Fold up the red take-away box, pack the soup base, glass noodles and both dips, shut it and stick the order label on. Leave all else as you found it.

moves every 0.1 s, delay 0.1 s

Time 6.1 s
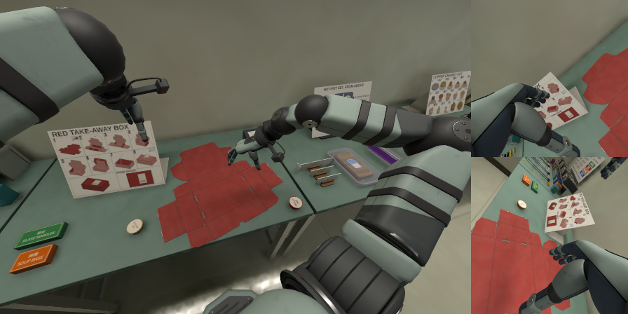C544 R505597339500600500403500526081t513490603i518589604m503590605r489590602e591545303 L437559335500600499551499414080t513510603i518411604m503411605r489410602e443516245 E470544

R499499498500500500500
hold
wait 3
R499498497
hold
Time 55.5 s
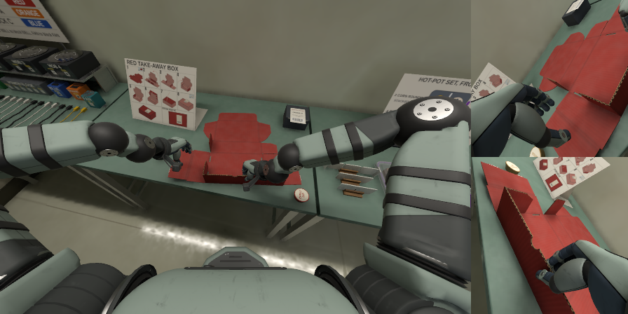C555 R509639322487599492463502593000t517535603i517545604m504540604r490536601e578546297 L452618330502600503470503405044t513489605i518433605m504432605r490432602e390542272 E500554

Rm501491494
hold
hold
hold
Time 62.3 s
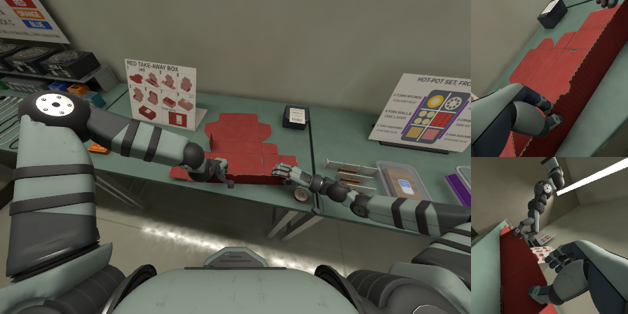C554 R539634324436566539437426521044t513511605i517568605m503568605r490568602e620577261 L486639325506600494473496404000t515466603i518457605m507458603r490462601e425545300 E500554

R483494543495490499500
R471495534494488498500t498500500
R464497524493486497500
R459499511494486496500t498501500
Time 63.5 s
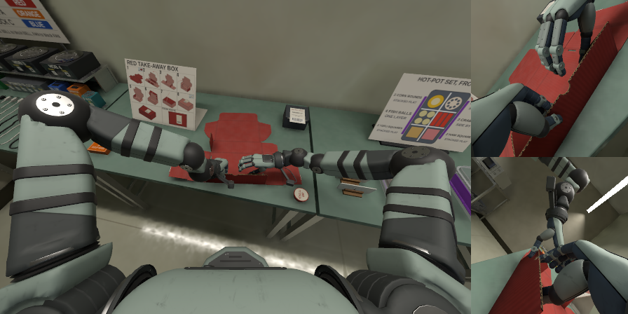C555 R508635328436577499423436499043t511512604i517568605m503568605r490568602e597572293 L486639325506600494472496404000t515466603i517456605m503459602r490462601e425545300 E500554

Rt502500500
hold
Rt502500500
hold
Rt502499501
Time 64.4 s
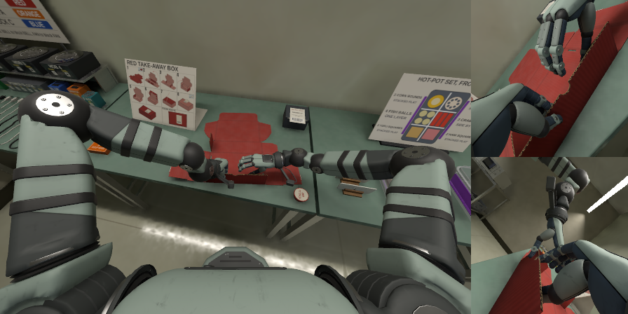C555 R508635328436577499423436499044t513511605i517568605m503568605r490568602e597572293 L486639325506600494472496404000t515466603i517456605m503459602r490462601e425545300 E500554

R534495531501514504500
R542495522502515505500t500500499
R545494515502515504500
R542491513500514502500t499500500
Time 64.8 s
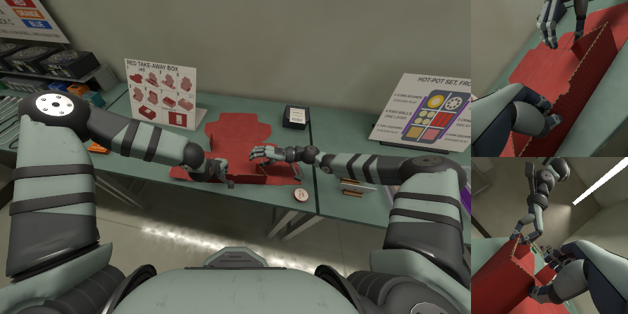C555 R522633340432573512428431512045t513511605i517568605m503568605r490568602e603575287 L486639324506600494472496404000t515466603i517456605m503459602r490462601e425545300 E500554

R535484523494513500500
R529479536489511499500
R526482546485510499500
R525492548484509499500
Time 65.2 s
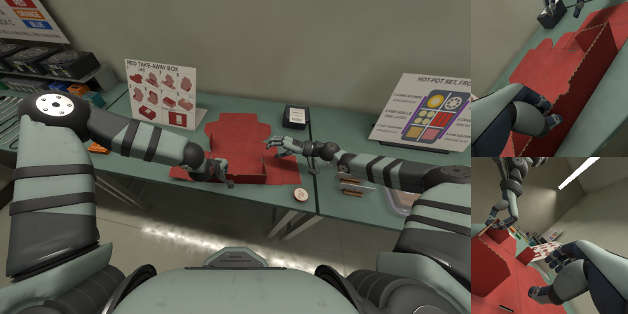C555 R537626350435573520433432530045t513511605i517568605m503568605r490568602e608573282 L486639325506600494472496404000t515466603i517456605m503459602r490462601e425545300 E500554

R522509547484508500500
R517523544485507501500
R512527535487506502500
R508523526490505501500e472534515
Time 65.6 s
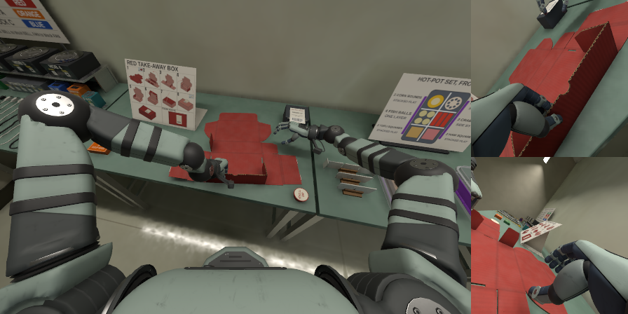C555 R546627367436576511437441550045t513511605i517568605m503568605r490568602e599580290 L486639325506600494472496404000t515466603i517456605m503459602r490462601e425545300 E500554

R507519522493504501500e471530515
R506517519494503501500e462529515
R503512511495502501500e470519511
R500504504498501500500
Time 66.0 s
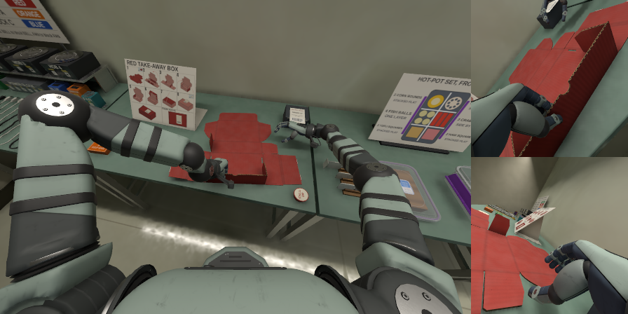C555 R550637378435576504442447561045t513511605i517568605m503568605r490568602e586594296 L486639324506600494472496404000t515466603i517456605m503459602r490462601e425545300 E500554

hold
hold
hold
hold
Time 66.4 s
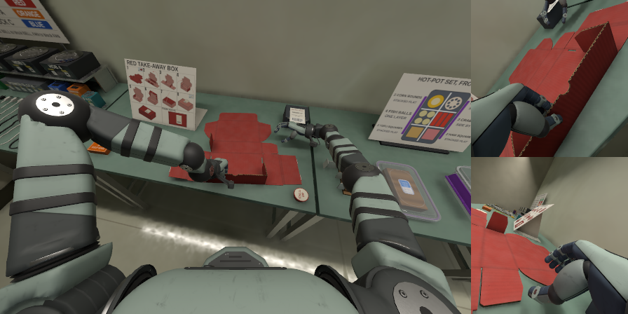C555 R551639380434576502443449564045t513511605i517568605m503568605r490568602e583595297 L486639324506600494472496404000t515466603i517456605m503459602r490462601e425545300 E500554

R499500500
R499500501
hold
hold
hold
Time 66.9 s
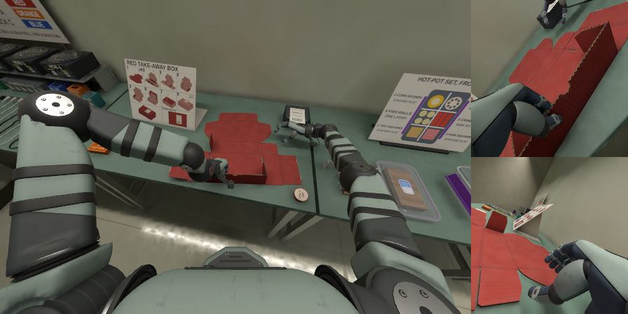C555 R551639381435576502443448564045t513511605i517568605m503568605r490568602e582596298 L486639324506600494472496404000t515466603i517456605m503459602r490462601e425545300 E500554

R500507495 L497495498
R501514490500501500500 L497482498
R502517487500502500500 L500471499
R502514487 L500467497
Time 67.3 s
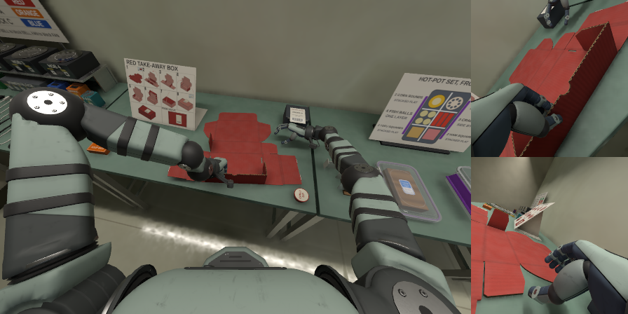C555 R551642378435576502443449564045t513511605i517568605m503568605r490568602e585596295 L486636323505600493472495404000t515466603i517456606m503459603r490462602e425542297 E500554

R501508491 L499466496e493482487
R499502495500501500500 L499469497
L499481499
L499493500
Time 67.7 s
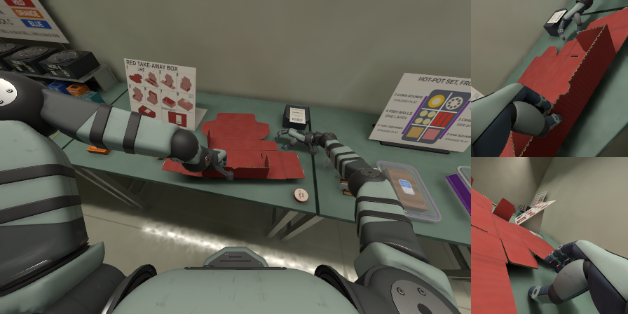C555 R552646376435576504444448565045t513511605i517568605m503568605r490568602e588597293 L485624323505600493472495404000t515466603i517456606m503459603r490462602e422534292 E500554

hold
hold
hold
hold
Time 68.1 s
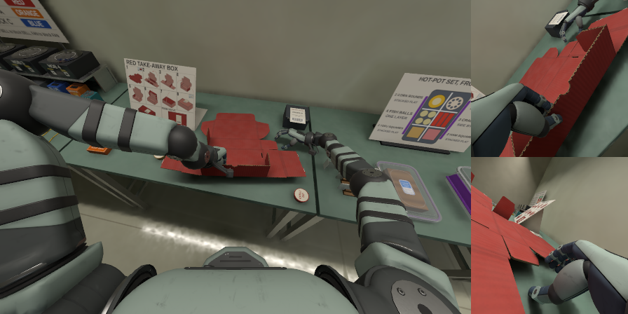C555 R552646376435576504445449565045t513511605i517568605m503568605r490568602e588597293 L486621323505600493473495404000t515466603i517456606m503459603r490462602e422533291 E500554

hold
R499498497
L499500499
R499498497
L499500499
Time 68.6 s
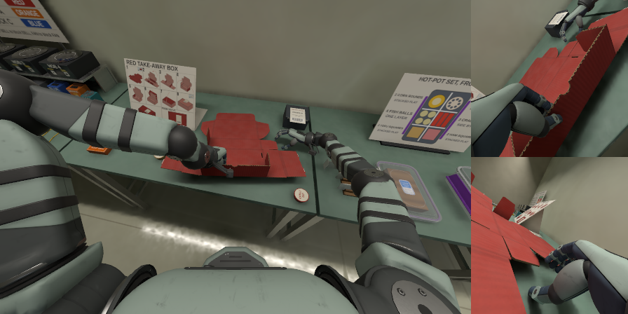C555 R552646375435576504445449565045t513511605i517568605m503568605r490568602e589597293 L486621323505600493473495404000t515466603i517456606m503459603r490462602e422533291 E500554

hold
R495499499500499500500 L499498499
R487499501500498500500 L499494499500500499500
R481499502500497499500 L499492499500500498500
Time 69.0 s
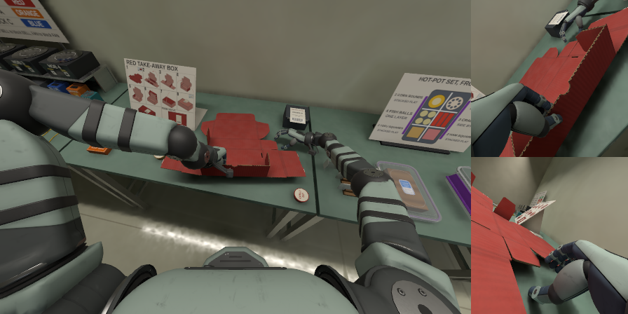C555 R552646375435575504444449565045t513511605i517568605m503568605r490568602e589597293 L485621323505600493473495404000t515466603i517456606m503459603r490462602e422533291 E500554

R481499501
R482499499501499500500
R485499498
R488498498 L500506499
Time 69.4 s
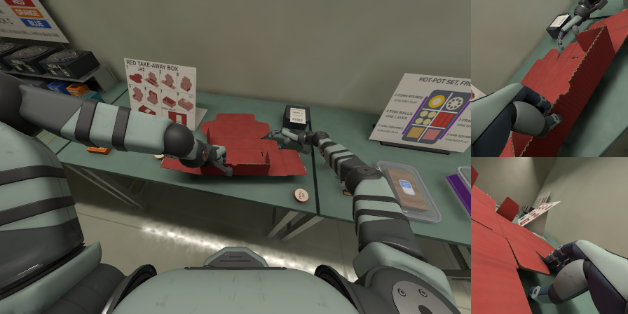C555 R544646376435576502442448563045t513511605i517568605m503568605r490568602e586597295 L486619323507600493472495404000t515466603i517456606m503459603r490462601e420532290 E500554

R493498499500500500500 L500522499
R496498499 L499534499
L499537499
L499532499
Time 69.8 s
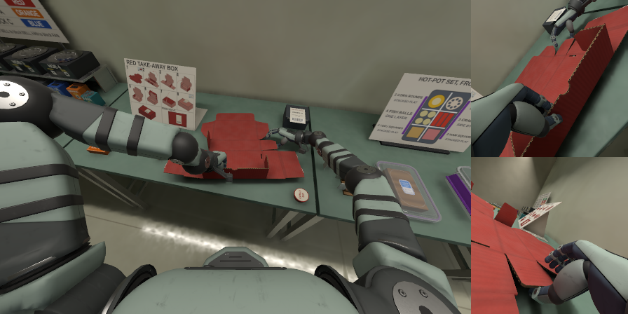C555 R541646376435576502442448563045t512511605i517568605m503568605r490568602e585596295 L485629323507600493472495404000t515466603i517456606m503459603r490462601e422537294 E500554

R498498498 L500525498
R496495498 L500518499
R494490499501500499500 L499513499e500515506
R490483500502499496500t501501499 L499509499
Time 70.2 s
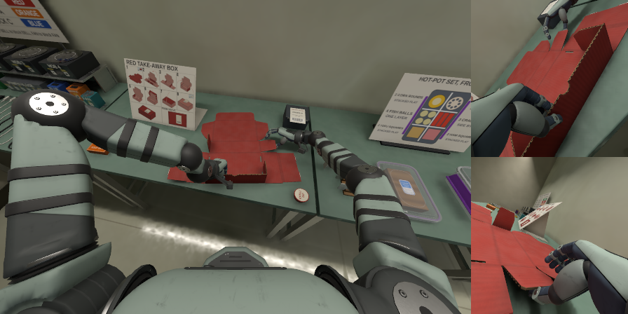C555 R540646376435576502442448563045t512511605i517568605m503568605r490568602e586596295 L486639323507600493472495404000t515466603i517456606m503459603r490462601e424544298 E500554

R484477500505499494500
R476476499507499491500t502501500 L498508498t503467479i498524486
R468478498508499489500
R460484498509498488500
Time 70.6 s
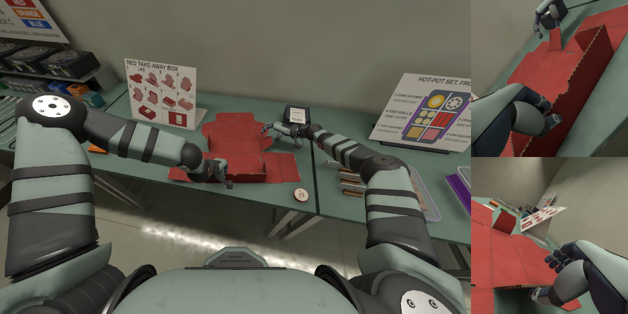C555 R533636377443582507436450558045t512510604i517568605m503568605r490568602e589585296 L486639324508600494472496404000t515466603i517456606m503459602r490463601e423546299 E500554

R455496498508498488500t502502500
R456508498506498488500
R462518499503497487500t501502500
R470524500501497488500t501502500
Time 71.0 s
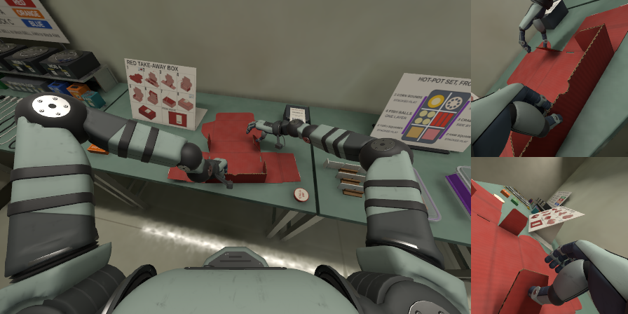C555 R516637377457589515426456551045t513510604i517568605m503568605r490568602e584574300 L486639324508600494472496404000t515466603i518456606m503459602r490463601e423546300 E500554

R478526500500497490500
R486522499500498492500t500502500
R494511499
hold
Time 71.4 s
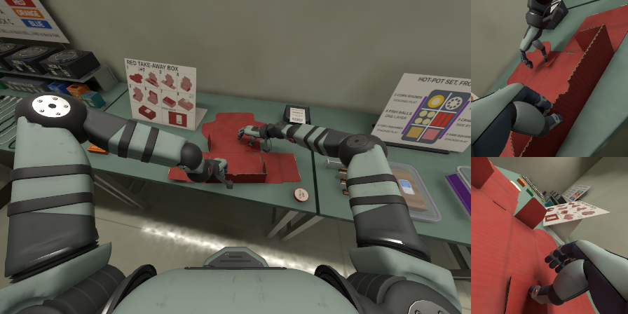C555 R508645377469594514419467548044t514512604i517568605m503568605r490568602e573575305 L486639324508600494472496404000t515466603i518456606m503459602r490463601e423546300 E500554

hold
Rt500500501
hold
Rt500499501
hold
Rt500499500
hold
Rt500499500
hold
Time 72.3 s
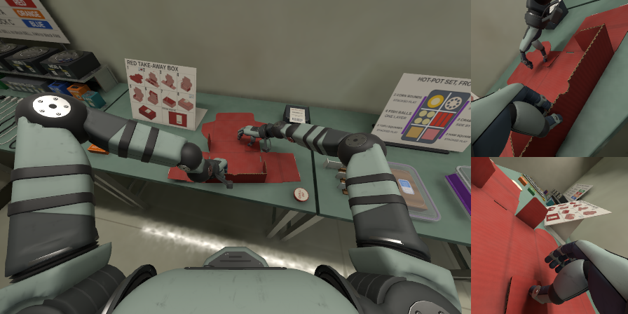C554 R508645377470594514419467548044t513512605i517568605m503568605r490568602e573575305 L486639325508600494472496404000t515466603i518456606m503459602r490463601e423546300 E500554

R504498500500501504500t500499500
R514482500500502509500e524501492
R527468500500503514500
R538467500498504515500t500499500
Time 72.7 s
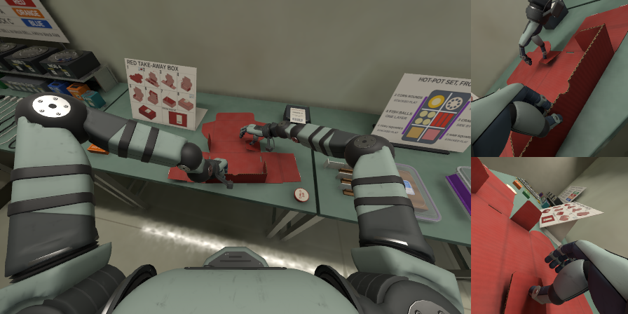C555 R512640377463592514422461550044t513511605i517568605m503568605r490568602e577575303 L486639324508599494472496404000t515466603i518456605m503459602r490463601e424546299 E500554

R544475500496503514500
R547481501494502513500
R547487494496501510500
R543493479502499506500
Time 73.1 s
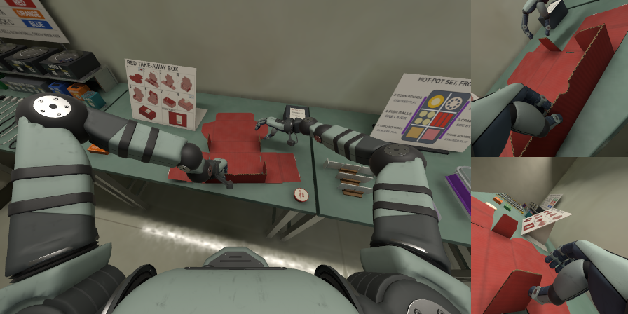C555 R530630377446584511433450555045t513511605i517568605m503568605r490568602e590576297 L486639324508600494472496404000t515466603i518456605m503459602r490463601e423546300 E500554

R540496465507498504500
R539498459510498502500
R538499458512497502500
R537499458512497502500
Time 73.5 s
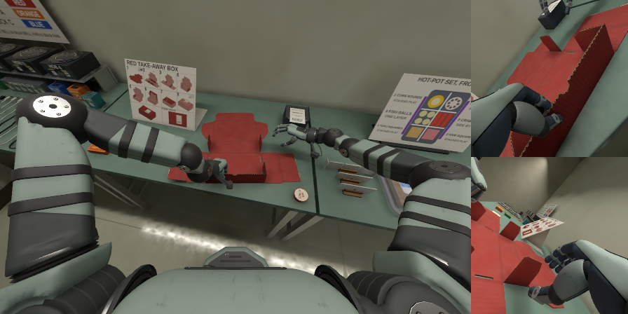C555 R547628363442579519435441548045t513511605i517568605m503568605r490568602e605575285 L486639324508600494472496404000t515466603i518456606m503459602r490463601e423546300 E500554

R537501459511497502500
R536504461510497501500
R531514470508497500500e513512474
R524528483504498499500
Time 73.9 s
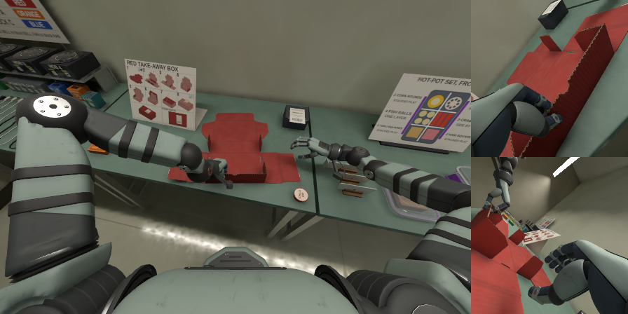C555 R563630347440574529435433535045t513511605i517568605m503568605r490568602e617575269 L486639324508600494472496404000t515466603i518456606m503459602r490463601e423546300 E500554

R515531493
R505518499
R500505500
hold
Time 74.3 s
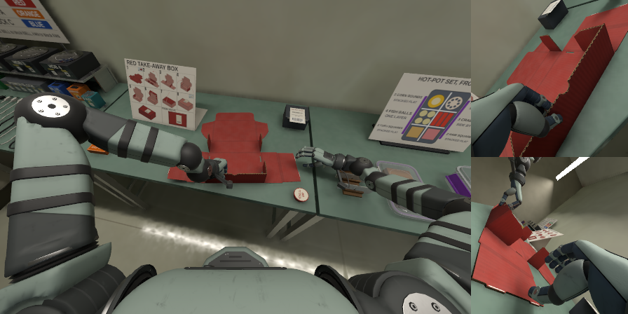C555 R568639344440574530434433533045t513511605i517568605m503568605r490568602e617581267 L485639324508600494472496404000t515466603i518456605m503459602r490463601e423546300 E500554

hold
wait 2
R500500502
hold
R499500501
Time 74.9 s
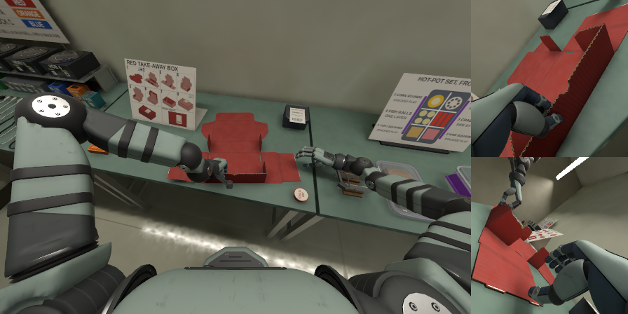C555 R569639344440574530434433533045t513511605i517568605m503568605r490568602e617581267 L486639324508600494472496404000t515466603i518456605m503459602r490463601e423546300 E500554

hold
hold
L499504497
L499486497
L499465498
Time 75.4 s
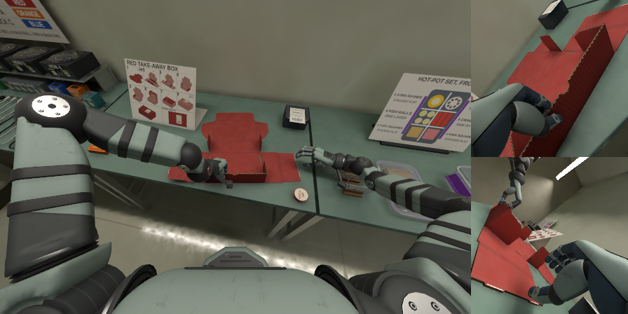C555 R569639344440574530434433533045t513511605i517568605m503568605r490568602e617581267 L486639324508600494472496404000t515466603i518456606m503459602r490463601e423546300 E500554

L499449498
R498498498 L499449497
R492498500 L499467497
R486499504
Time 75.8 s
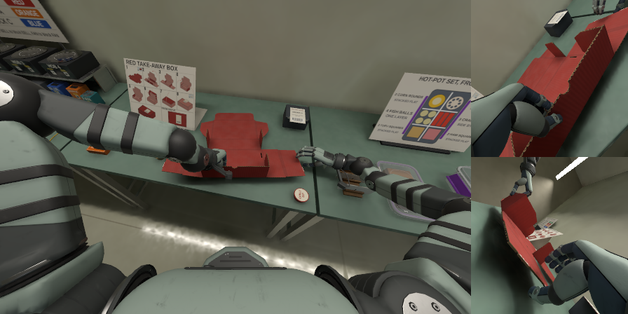C555 R569639344440574529434433533045t513511605i517568605m503568605r490568602e617581266 L485624323507600493472496404000t515466603i518456606m503459603r490463601e420533291 E500554

R483501506500499499500
R483500505 L499504501
R488498502 L499518499e502513511
R492497499 L499535498e505525519
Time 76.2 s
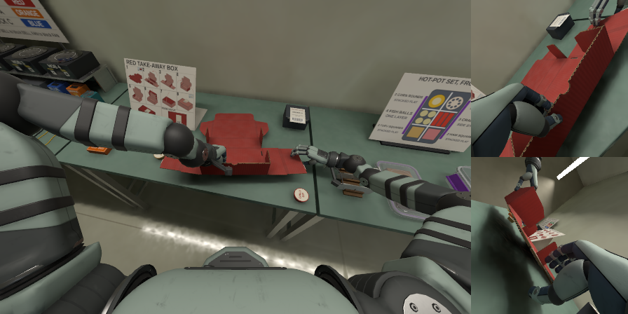C555 R563639346440575529433433533045t513511605i517568605m503568605r490568602e615580269 L485620323507600493473495404000t515466603i518456606m503459603r490463601e420532290 E500554

R494498498 L499543499e507530521
R494496499t500501500 L499542500e507530518
R492487499501500501500 L499531499e505524513
R488477498501500503500 L499520498
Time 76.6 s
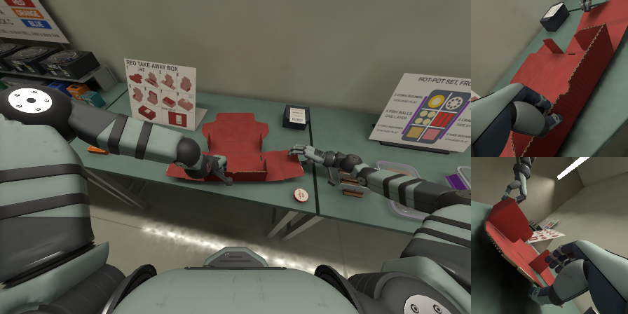C555 R560638346440575529433433533045t512510604i517568605m503568605r490568602e615580270 L485636323507600493472495404000t515466603i518456606m503459603r490463601e423543297 E500554

R483470498502500503500 L499510498
R478468499502500503500t501502500
R472468500
R467471500
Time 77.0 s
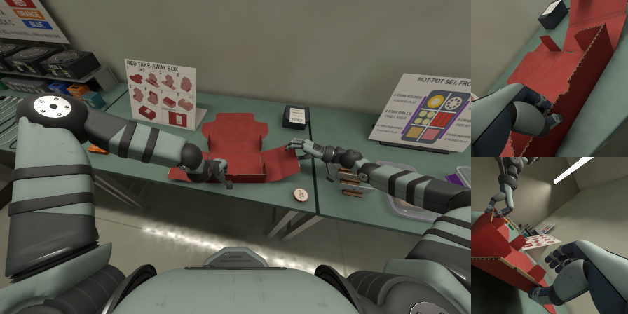C555 R554627347437571531436430531045t512510604i517568605m503568605r490568602e616575269 L486639324508600494472497404000t515466603i518456606m503459602r490463601e423546300 E500554

R463475500
R460479500t502503500
R459485500e493497514
R465491500
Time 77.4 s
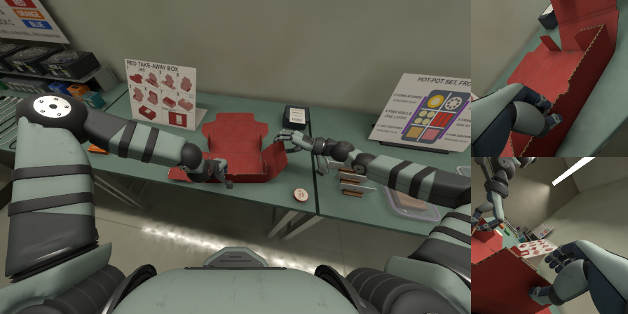C555 R539616346437571531436430531045t512511604i517568605m503568605r490568602e615570271 L486639324508600494472496404000t515466603i518456605m503459602r490463601e423546300 E500554

R498499500
R533507500
R551516499
R551520500
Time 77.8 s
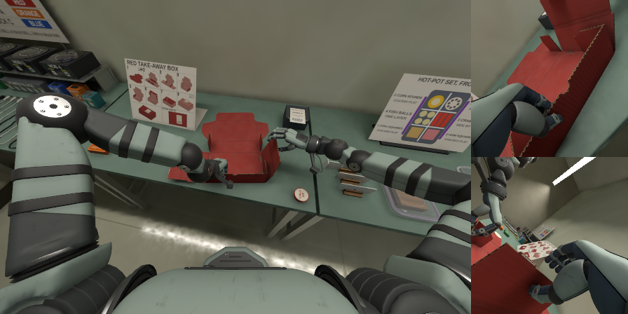C555 R538616346437571531436430531043t513512604i517568605m503568605r490568602e616570270 L486639324508600494472496404000t515466603i518456606m503459602r490463601e424546300 E500554

R547511503499499499500t501500500
R539499508498497496500t499499500
R522493516497494491500
R505495524495492486500
